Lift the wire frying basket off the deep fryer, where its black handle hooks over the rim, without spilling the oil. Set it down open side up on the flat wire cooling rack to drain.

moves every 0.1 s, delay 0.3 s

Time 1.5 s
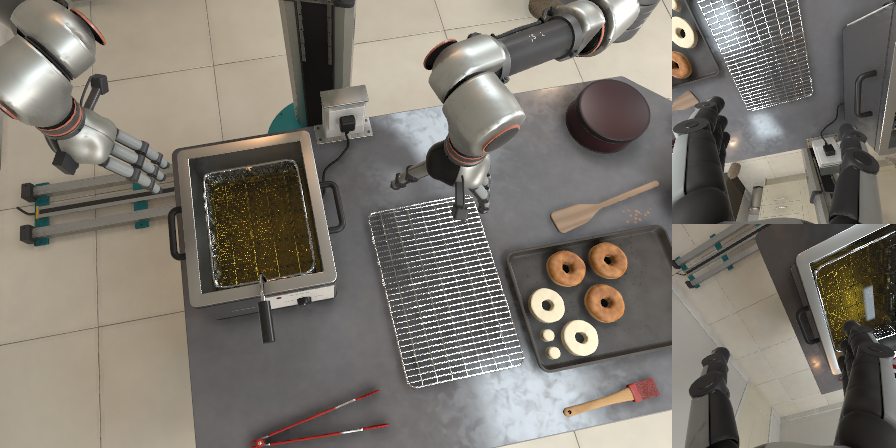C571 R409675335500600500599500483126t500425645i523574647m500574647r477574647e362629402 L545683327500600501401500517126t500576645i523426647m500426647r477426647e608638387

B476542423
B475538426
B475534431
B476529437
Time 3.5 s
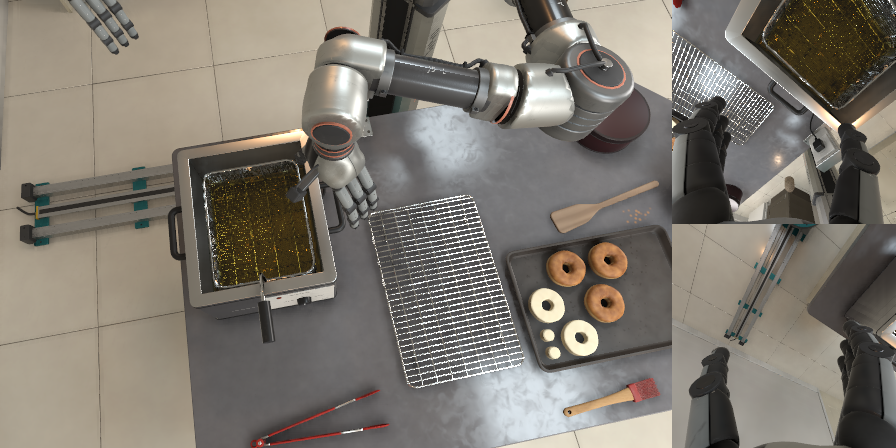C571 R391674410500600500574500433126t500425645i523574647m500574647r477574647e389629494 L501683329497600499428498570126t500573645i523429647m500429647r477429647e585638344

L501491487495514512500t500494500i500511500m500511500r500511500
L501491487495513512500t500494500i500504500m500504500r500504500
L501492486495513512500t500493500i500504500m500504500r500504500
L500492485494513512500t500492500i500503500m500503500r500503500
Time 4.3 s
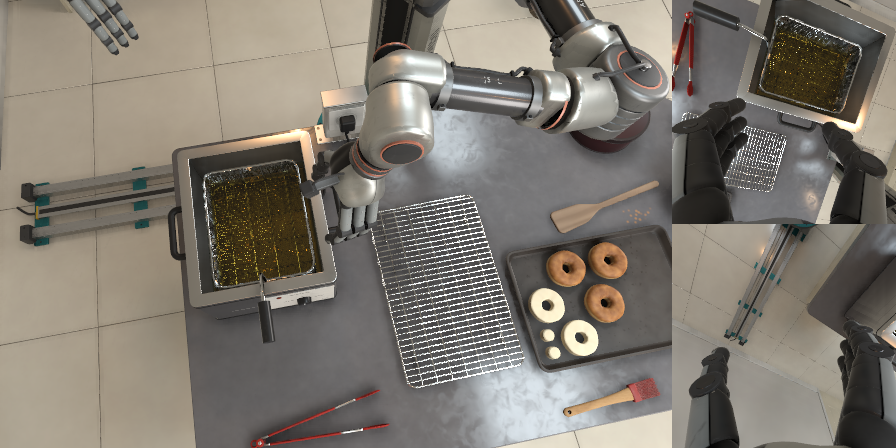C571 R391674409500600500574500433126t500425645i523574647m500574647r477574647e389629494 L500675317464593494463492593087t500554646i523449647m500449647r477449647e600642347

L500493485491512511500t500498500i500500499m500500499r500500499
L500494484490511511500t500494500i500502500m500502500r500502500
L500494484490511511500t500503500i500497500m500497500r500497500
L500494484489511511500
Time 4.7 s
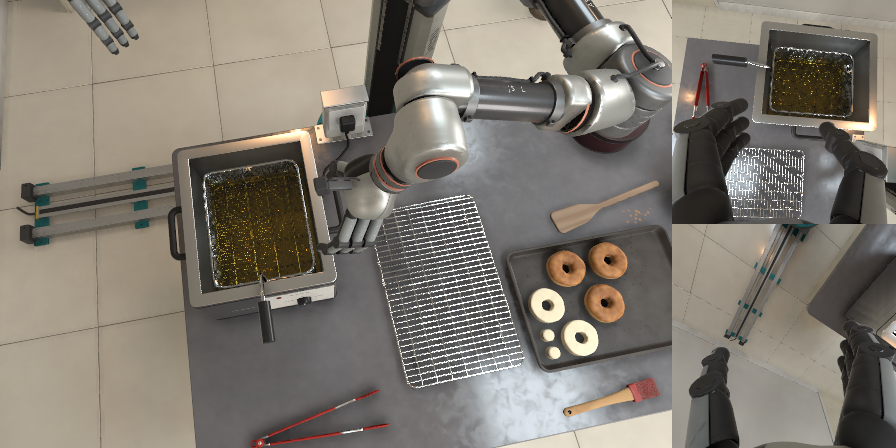C571 R391674410500600500574500433126t500425645i523574647m500574647r477574647e389629494 L500672310448585490482500598079t500549645i523453647m500453647r477453647e606644349

L500495484488510511500
L500496484488510511500
L499498484488510511500
L498499484487509511500e508503503
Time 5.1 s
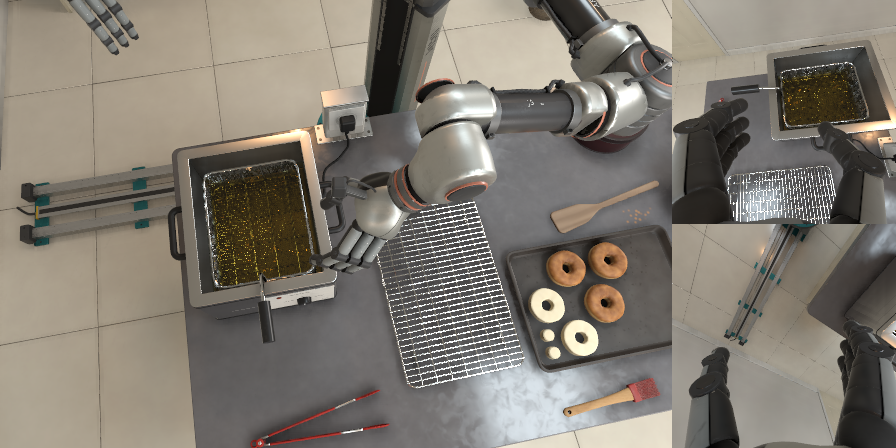C571 R391674409500600500574500433126t500425645i523574647m500574647r477574647e389629494 L500669303433574487498515599082t500550645i523451647m500451647r477451647e611646351

L498500484487508511500e507502503
L498501484487507510500
L498503485486507510500
L498505485485507510500
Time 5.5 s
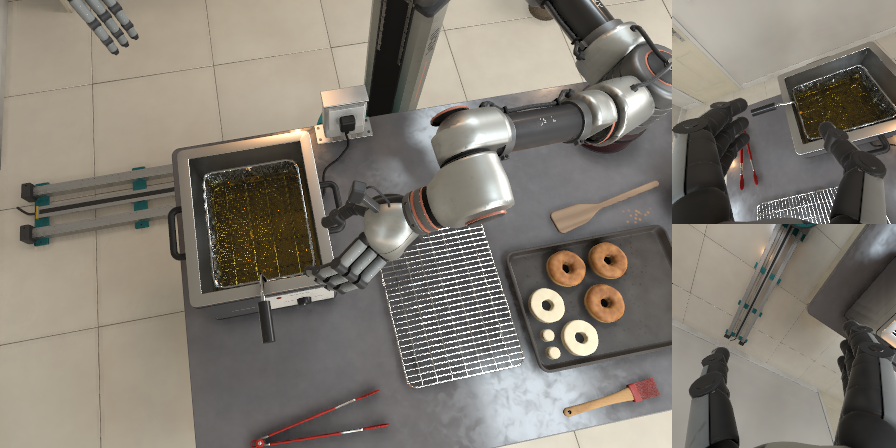C571 R391674409500600500574500433126t500425645i523574647m500574647r477574647e389629494 L499668296421559485508534594083t500551645i523451647m500451647r477451647e615648353

L497507485485506510500
L496510485486505510500
L496512486485505510500
L495516487485505510500
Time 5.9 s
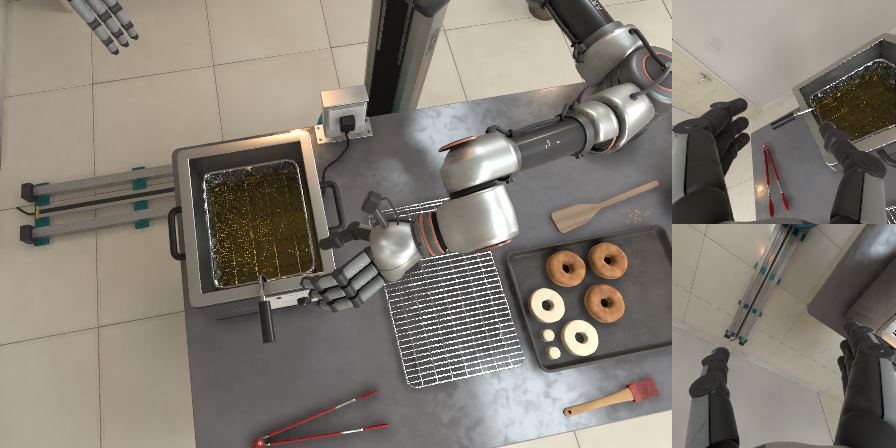C571 R391674409500600500574500433126t500425645i523574647m500574647r477574647e389629494 L498669289412544483511555583083t500551645i523451647m500451647r477451647e616650353

L494519487484504510500
L493522488484503510500
L493526489484503510500
L492531491484502510500
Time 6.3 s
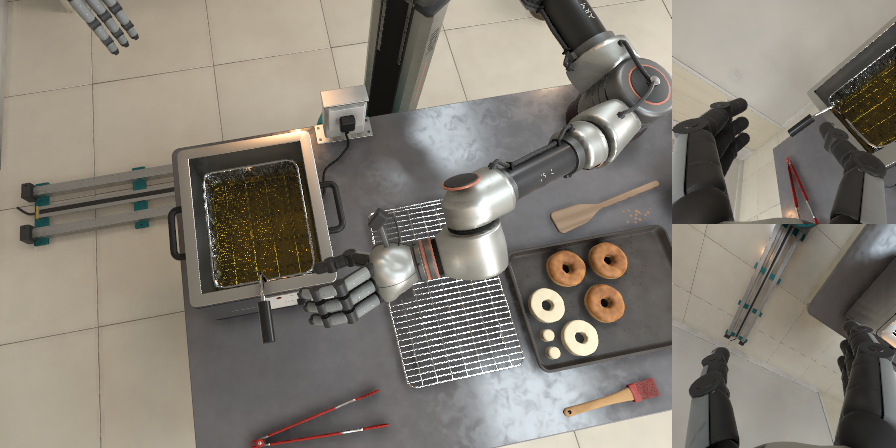C571 R391674410500600500574500433126t500425645i523574647m500574647r477574647e389629494 L496674283405526482508573568083t500551645i523451647m500451647r477451647e614656353

L491535492484501509500
L491536494488501507500e476549508
L493535495492500505500e477544509
L495528497
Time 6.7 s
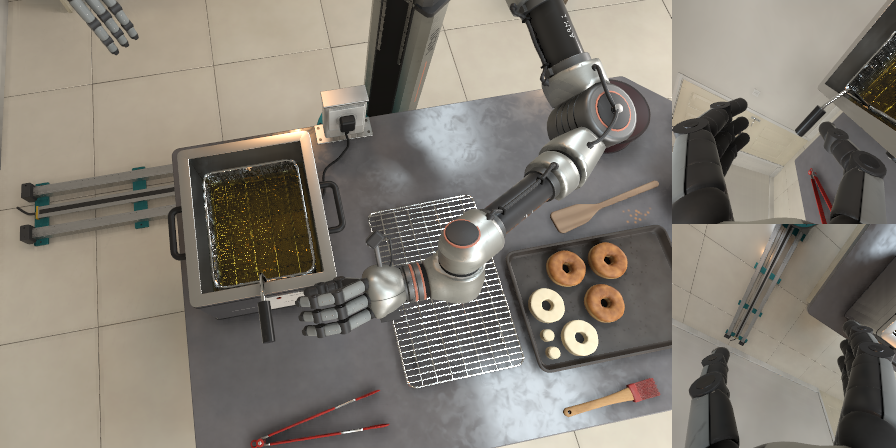C571 R391674409500600500574500433126t500425645i523574647m500574647r477574647e389629495 L492686279402508482498588548083t500551645i523451647m500451647r477451647e608670352

L496518499
L497508500
hold
hold
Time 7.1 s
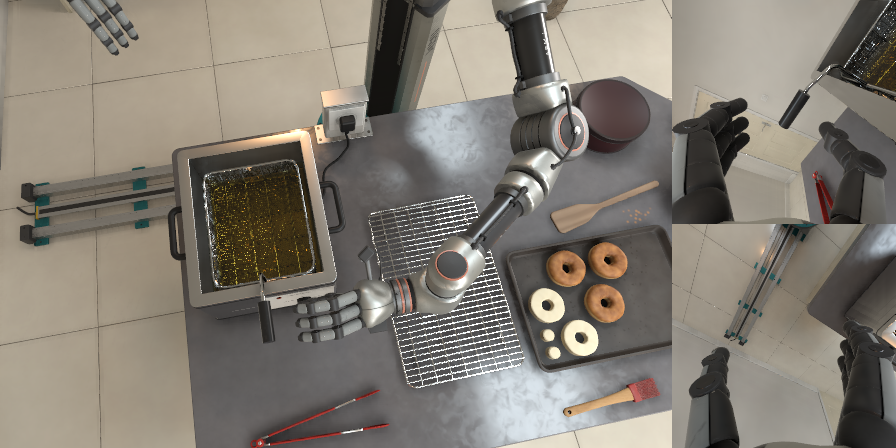C571 R391674409500600500574500433126t500425645i523574647m500574647r477574647e389629494 L490699277402500482493592539083t500551645i523451647m500451647r477451647e598687355

hold
L495504501t500496500i500503500m500503500r500503500
L488507501499499501500t500494500i500505500m500505500r500505500
L479505500
L472502498500500500500i500505500m500505500r500505500
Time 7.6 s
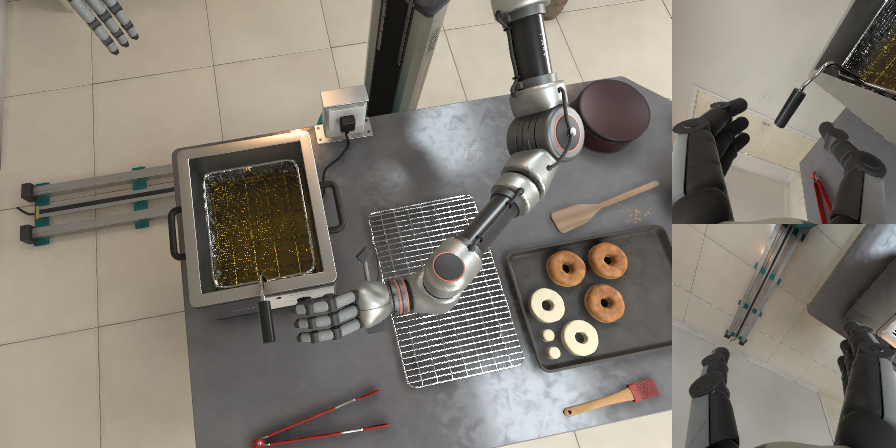C571 R391674409500600500574500433126t500425645i523574647m500574647r477574647e389629494 L489700277402500481493592539083t500551645i523451647m500451647r477451647e597688356

L467500495i500505500m500505500r500505500
L465500494i500505500m500505500r500505500
L466500495t500498500i500505500m500505500r500505500e467496494
L469499496t500497500i500505500m500505500r500505500
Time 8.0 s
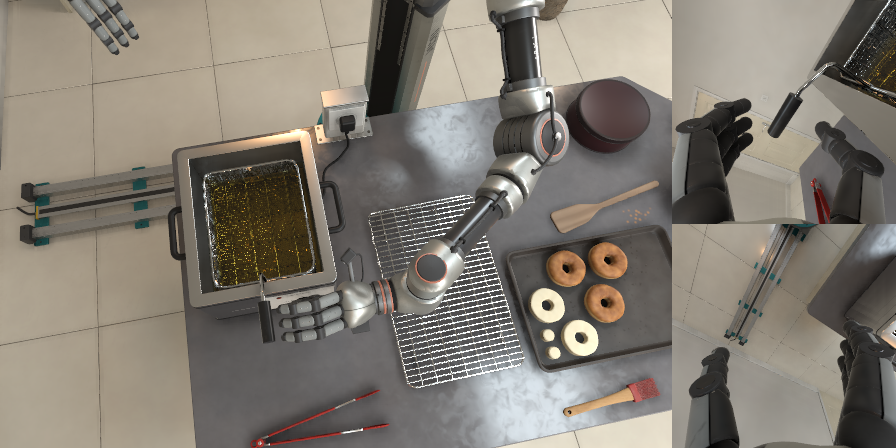C571 R391674409500600500574500433126t500425645i523574647m500574647r477574647e389629494 L481702277402499481492592538073t500546645i523456647m500456647r477456647e590690355

L474499496t500496500i500505500m500505500r500505500
L478500497t500496500i500505500m500505500r500505500
L484501498t500496500i500505500m500505500r500505500
L488500499t500495500i500505500m500505500r500505500
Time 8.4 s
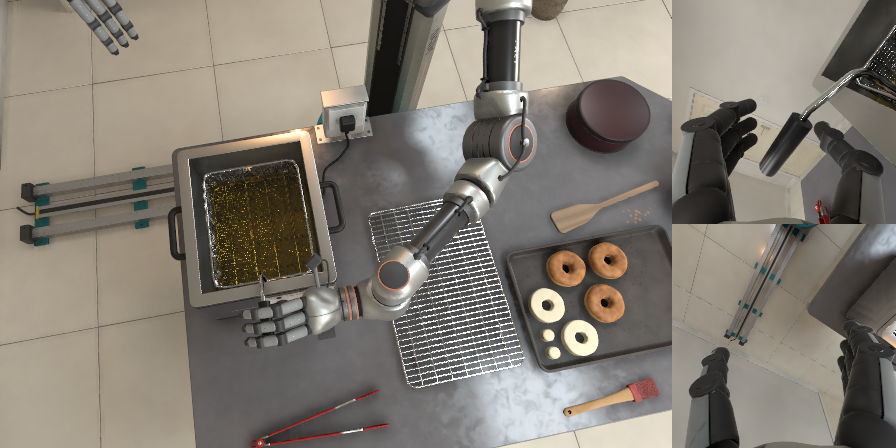C571 R391674409500600500574500433126t500425645i523574647m500574647r477574647e389629494 L466702274402499481492592538066t500545645i523461647m500461647r477461647e575689352

L492500499502499500500i500505500m500505500r500505500
L495499499503499500500t500495500i500505500m500505500r500505500
L498500499503500501500t500495500i500505500m500505500r500505500
L500500500503500501500t500494500i500505500m500505500r500505500
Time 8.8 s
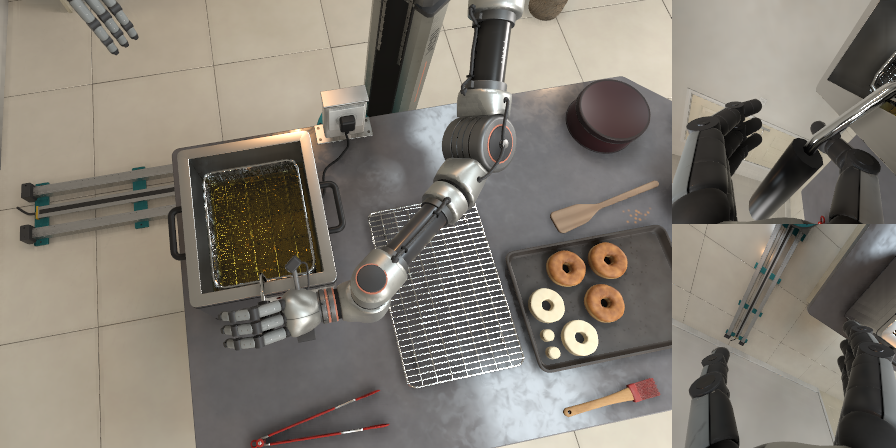C571 R391674409500600500574500433126t500425645i523574647m500574647r477574647e389629494 L459702273402500481492592538056t500540645i523467647m500467647r477467647e566688352

L500500500504500500500t500494500i500505500m500505500r500505500
L500500500504500500500t500494500i500505500m500505500r500505500
L500500500503500501500t500494500i500505500m500505500r500505500
L500500500503500501500t500494500i500505500m500505500r500505500
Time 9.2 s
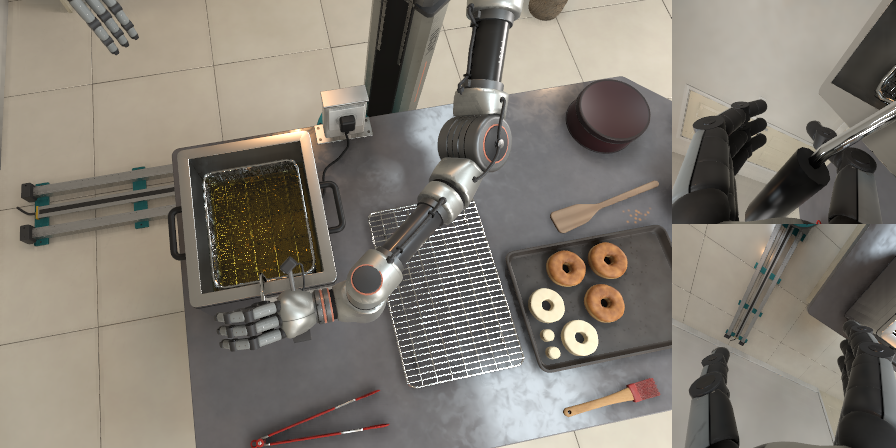C571 R391674409500600500574500433126t500425645i523574647m500574647r477574647e389629494 L457702273402499481491590542045t500535645i523473647m500473647r477473647e565688352

L500500500504500501500t500494500i500505500m500505500r500505500
L500500500503500500500t500493500i500505500m500505500r500505500
L500500500503500500500t500493500i500505500m500505500r500505500
L500499499504500501500t500493500i500505500m500505500r500505500
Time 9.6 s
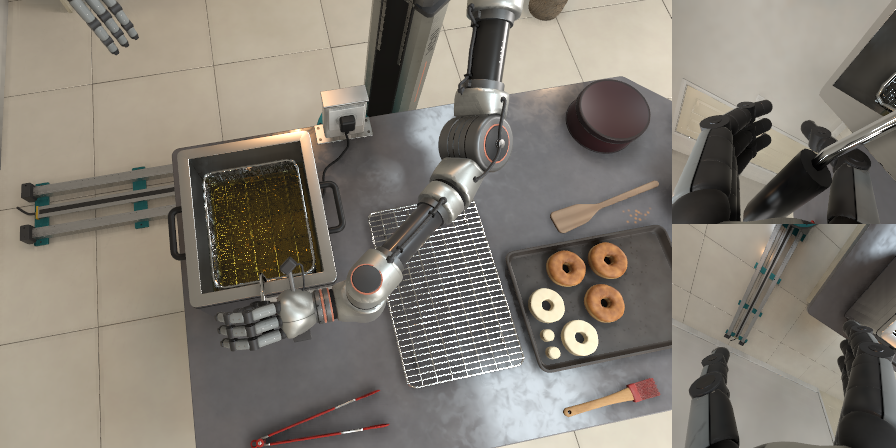C571 R391674409500600500574500433126t500425645i523574647m500574647r477574647e389629494 L457702273402499481490588547032t500528646i523479647m500479647r477479647e565688352

L500499499503500501500t500493500i500505500m500505500r500505500
L500499500503500501500t500493500i500506500m500506500r500506500
Lt500493500i500506500m500506500r500506500
Lt500493500i500506500m500506500r500506500
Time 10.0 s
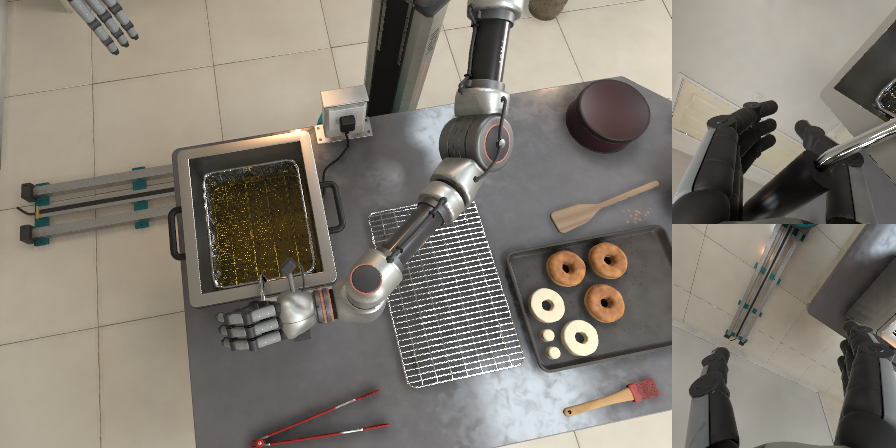C571 R391674409500600500574500433126t500425645i523574647m500574647r477574647e389629494 L457702273402500481490585552019t500521646i523484647m500484647r477484647e565687352

Lt500494500i500506500m500506500r500500499
Lt500494500i500505500m500505500r500498500
Lt500496498i500502499m500502499r500502499
L500500500502500500500t500489494i500505497m500505497r500508498
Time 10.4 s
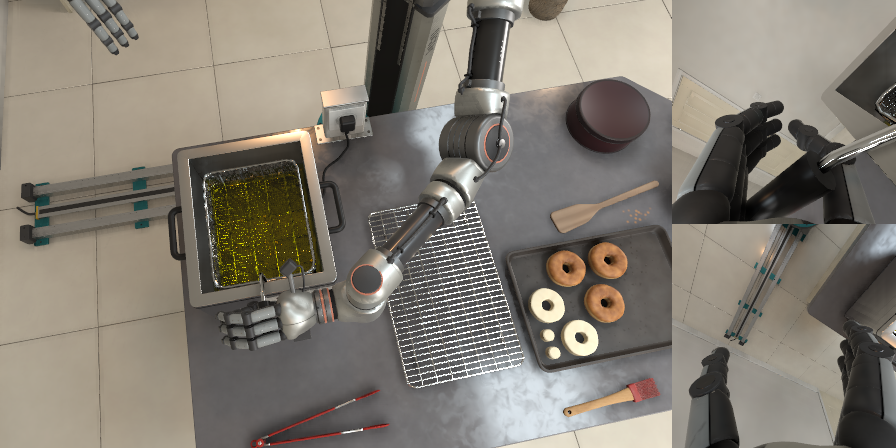C571 R391674409500600500574500433126t500425645i523574647m500574647r477574647e389629494 L457701273402499481489584554005t500513646i523491647m500491647r477491647e565687352

L500498500503500500500t500480488i500509495m500511494r500514495
L500493500t500486492i500506497m500508496r500509497
L500488500501500500500m500509496
L500480499t500480487i500506497m500516493r500505498e507488494
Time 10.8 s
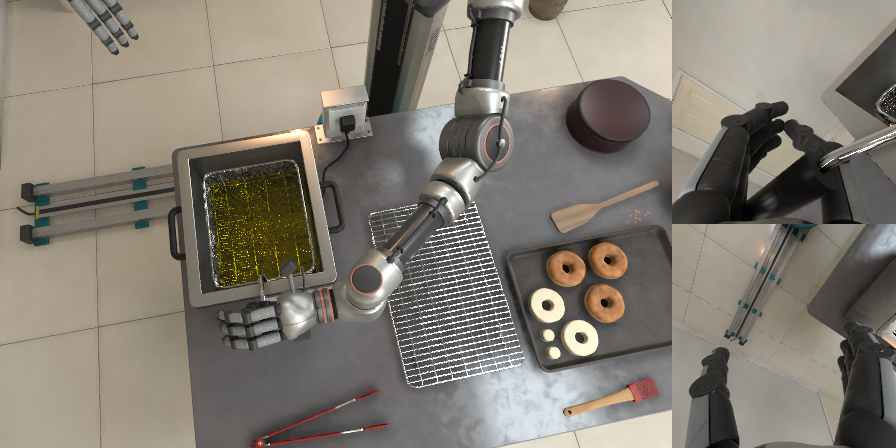C571 R391674409500600500574500433126t500425645i523574647m500574647r477574647e389629494 L457701273402500481489583555000t500508644i523496646m500494647r477493646e565687352

L500473500t500478486i500506496m500517492r500506497
L500466501i500506497m500518492
L501461501
L501457500503500500500
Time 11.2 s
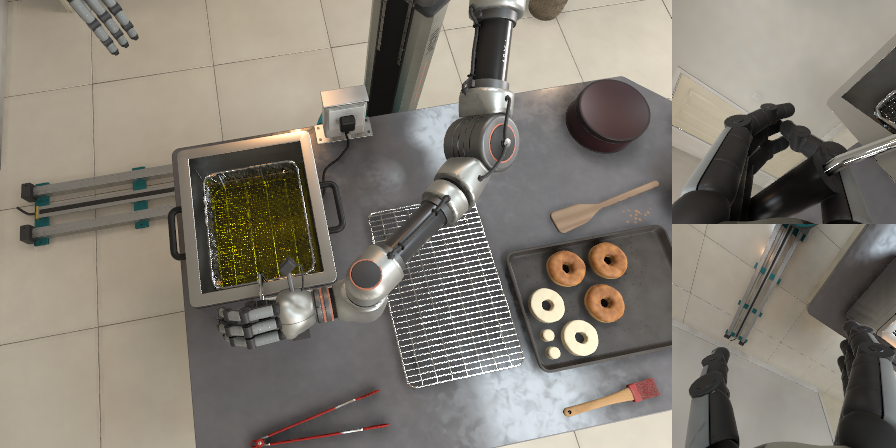C571 R391674409500600500574500433126t500425645i523574647m500574647r477574647e389629494 L457697272402500480489582556000t500504642i523503642m500492647r477501643e567685350

L500456500504501499500r500504499e509473492
L500457500m500520491e507472492
L500460500503500500500e506476494
L500467500e504479495
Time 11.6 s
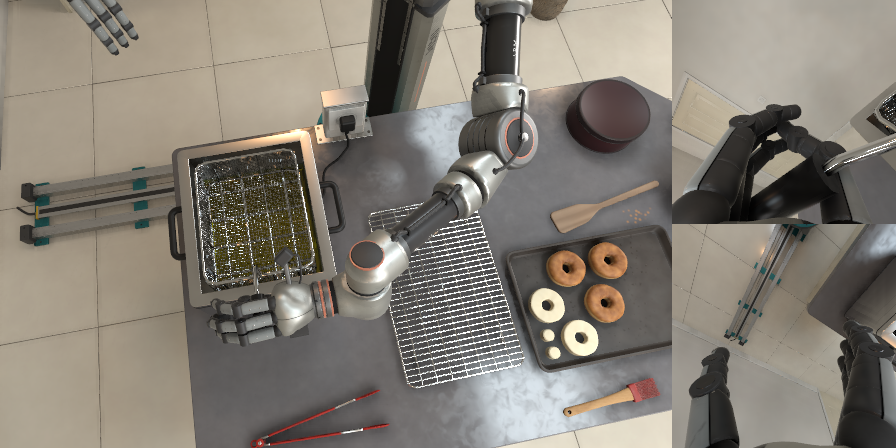C571 R391674409500600500574500433126t500425645i523574647m500574647r477574647e389629494 L457681273402500481489583555000t500501641i523509639m500491647r477503642e572677347

L500474500r500505498e503482496
L501482500503500499500e502487497
L500489500e501492499
L500494500e500495499
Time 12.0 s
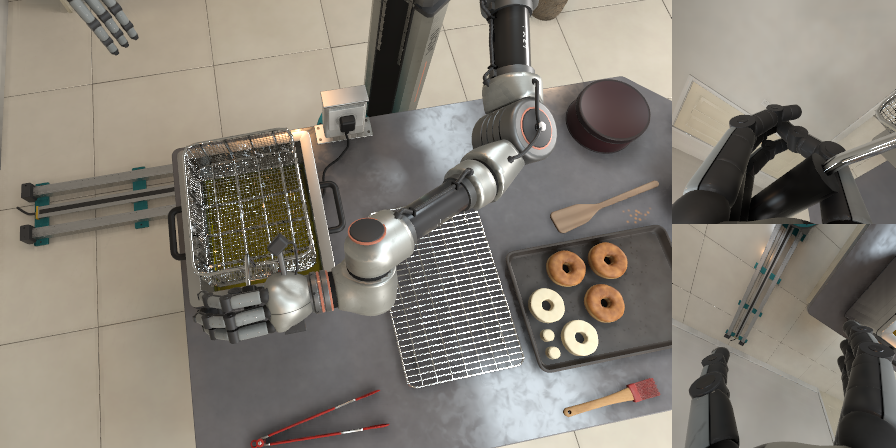C571 R391674409500600500574500433126t500425645i523574647m500574647r477574647e389629494 L457664273402500481489582556000t500501641i523509639m500491647r477503642e575668345

Le499497499
hold
hold
L500499501503500500500
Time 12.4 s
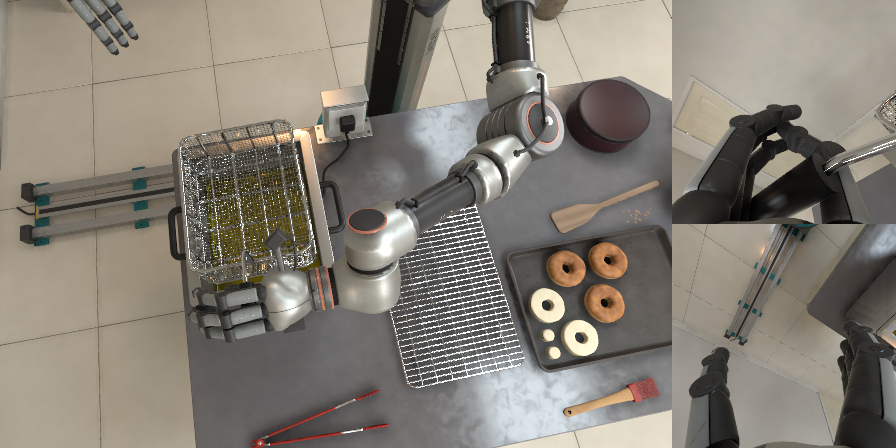C571 R391674409500600500574500433126t500425645i523574647m500574647r477574647e389629494 L457659273402501481489582556000t500501641i523509639m500491647r477503642e575664344

L500499501
hold
Lr500503499
hold
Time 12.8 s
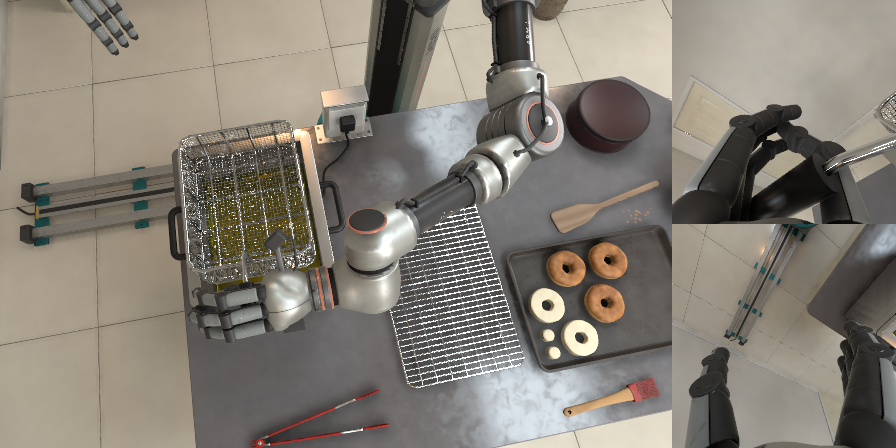C571 R391674409500600500574500433126t500425645i523574647m500574647r477574647e389629494 L457659273402500481489582556000t500501641i523509639m500491647r477503642e575664344

hold
hold
hold
hold
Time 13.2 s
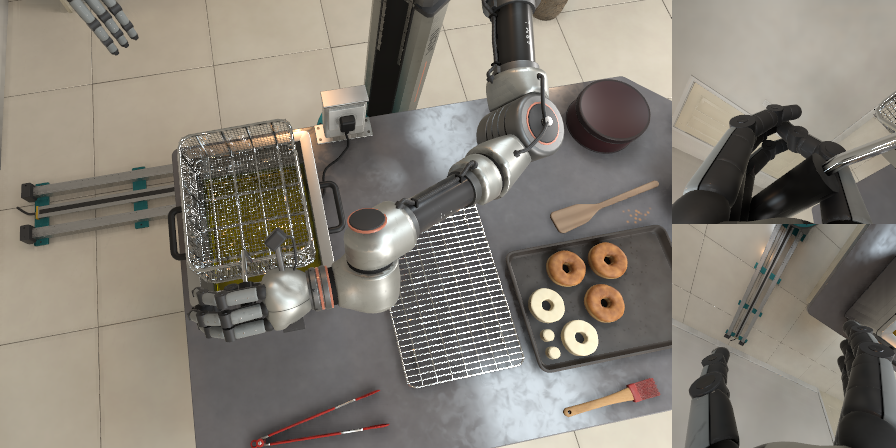C571 R391674409500600500574500433126t500425645i523574647m500574647r477574647e389629494 L457659273402500481489582557000t500501641i523509639m500491647r477503642e575665344

hold
hold
hold
hold
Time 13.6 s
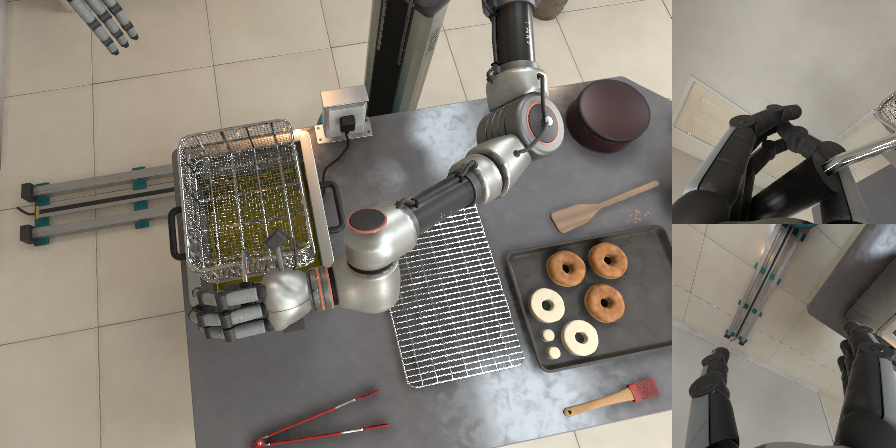C571 R391674409500600500574500433126t500425645i523574647m500574647r477574647e389629494 L457659273402500481489582556000t500501641i523509639m500491647r477503642e575665344

hold
hold
hold
hold
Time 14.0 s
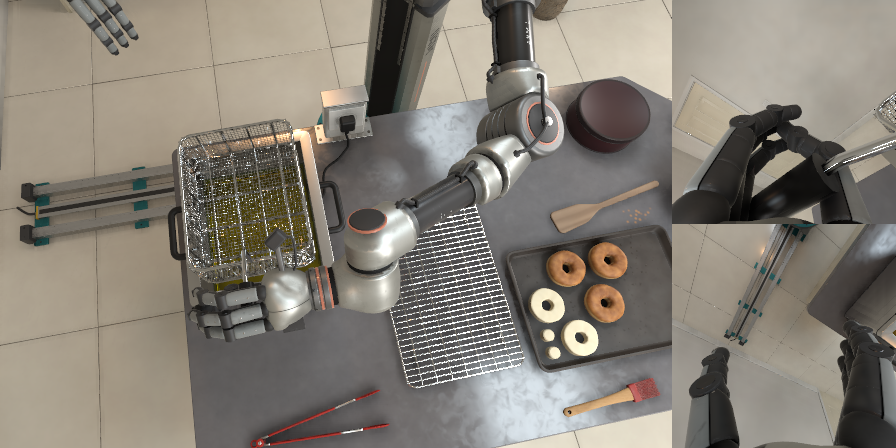C571 R391674409500600500574500433126t500425645i523574647m500574647r477574647e389629494 L457659273402500481489582556000t500501641i523509639m500491647r477503642e575665344

hold
hold
hold
hold
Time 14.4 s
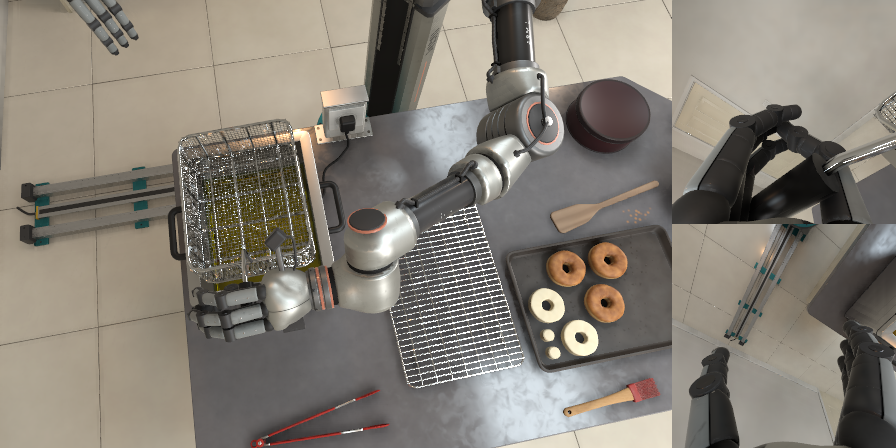C571 R391674409500600500574500433126t500425645i523574647m500574647r477574647e389629494 L457659273402500481489582556000t500501641i523509639m500491647r477503642e575665344

hold
hold
hold
hold
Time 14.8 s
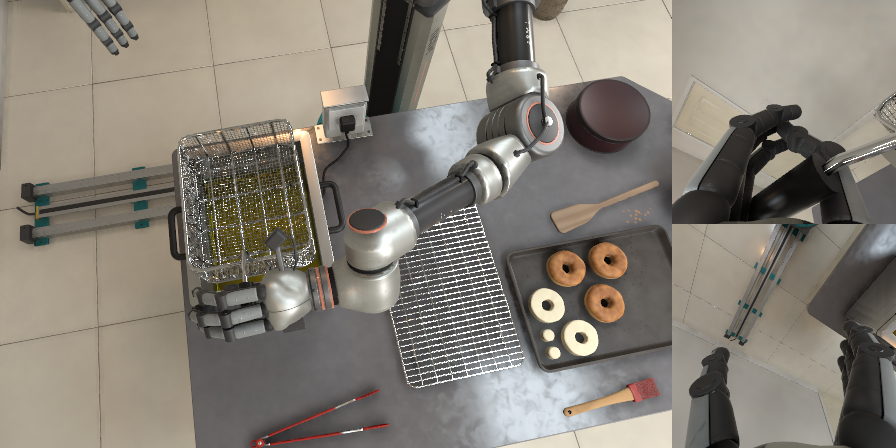C571 R391674409500600500574500433126t500425645i523574647m500574647r477574647e389629494 L457659273402500481489582556000t500501641i523509639m500491647r477503642e575665344

hold
hold
hold
hold
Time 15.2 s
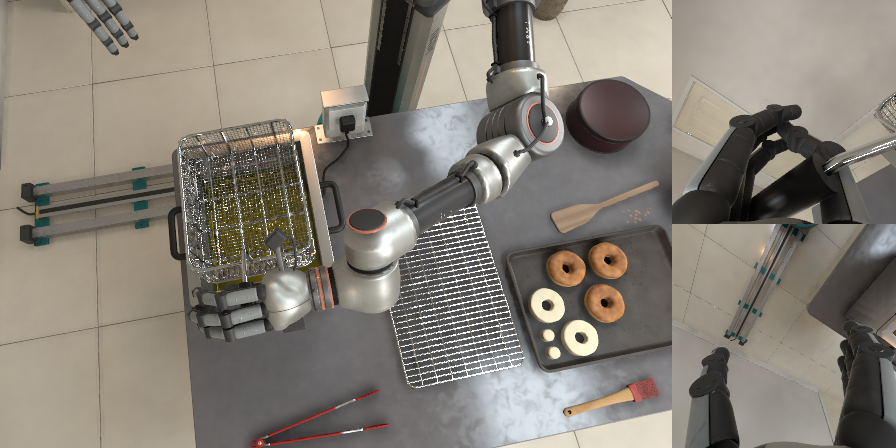C571 R391674409500600500574500433126t500425645i523574647m500574647r477574647e389629494 L457659273402500481489582556000t500501641i523509639m500491647r477503642e575665344

hold
hold
hold
hold
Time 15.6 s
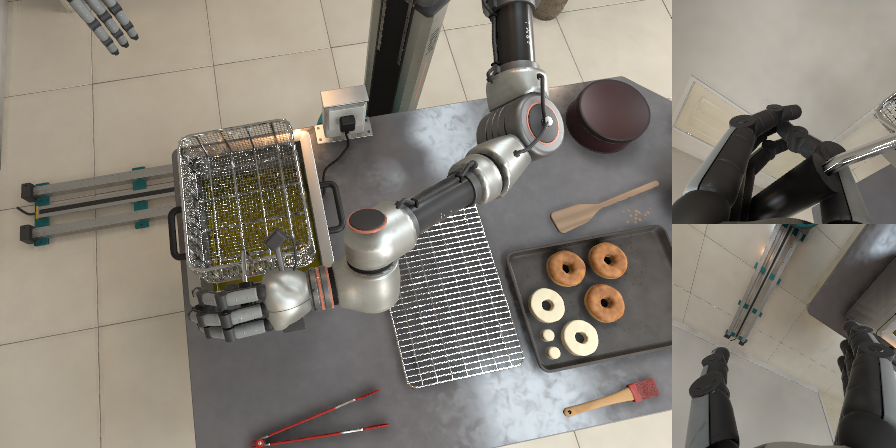C571 R391674409500600500574500433126t500425645i523574647m500574647r477574647e389629494 L457659273402500481489582556000t500501641i523509639m500491647r477503642e575665344

hold
hold
hold
hold
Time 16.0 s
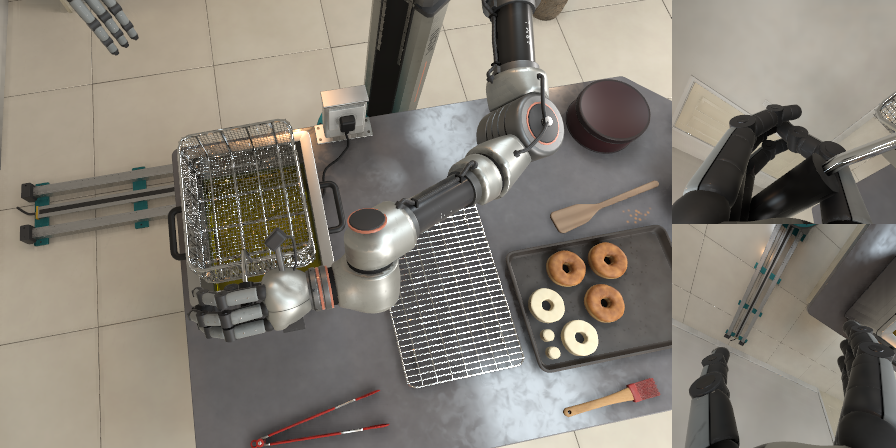C571 R391674409500600500574500433126t500425645i523574647m500574647r477574647e389629494 L457659273402500481489582556000t500501641i523509639m500491647r477503642e575665344

hold
hold
hold
hold
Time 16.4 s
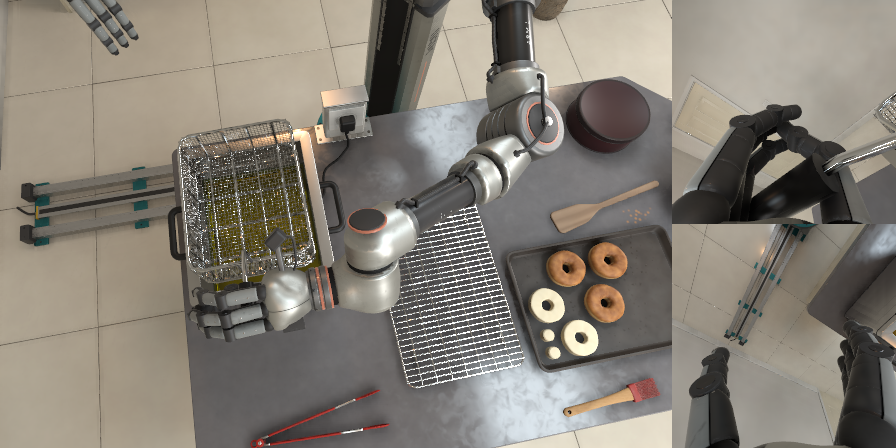C571 R391674409500600500574500433126t500425645i523574647m500574647r477574647e389629494 L457659273402500481489582556000t500501641i523509639m500491647r477503642e575665344

hold
hold
hold
hold
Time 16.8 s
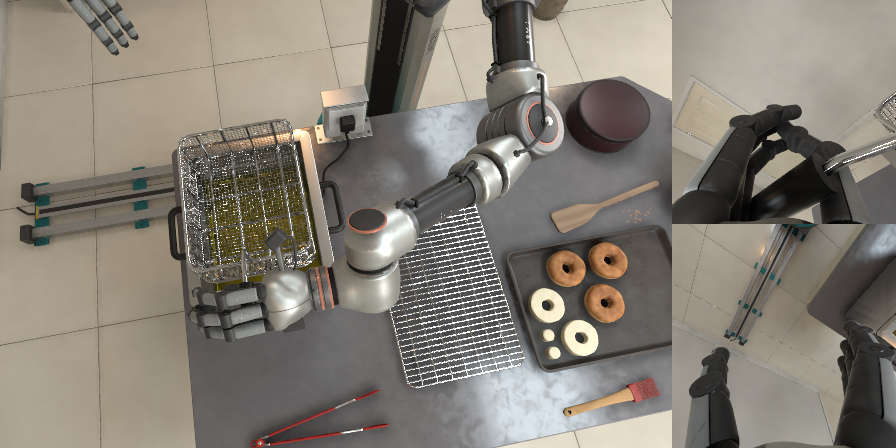C571 R391674409500600500574500433126t500425645i523574647m500574647r477574647e389629494 L457659273402500481489582556000t500501641i523509639m500491647r477503642e575665344

hold
hold
hold
hold
